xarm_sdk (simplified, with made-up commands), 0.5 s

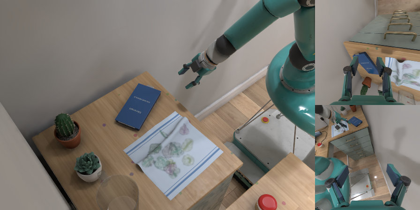R 425 -12 269, 5 76 -64, 96 -22 -19, 96. L 311 513 105, 42 31 -85, -91 18 -38, 49. Camera -254 1082 1012, 47 -36 -80, -62 -78 -1
right.set_servo_cartesian([424.5, -12.4, 269.1, -163.6, -47.9, 64.6])
right.set_gripper_position(850)
left.set_servo_cartesian([311.1, 513.1, 104.7, -156.1, 20.8, -92.0])
left.set_gripper_position(432)

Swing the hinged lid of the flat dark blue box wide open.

right.set_servo_cartesian([424.0, -12.6, 269.3, -163.6, -47.9, 64.6])
left.set_servo_cartesian([320.9, 521.4, 97.8, -164.3, 27.3, -100.3])
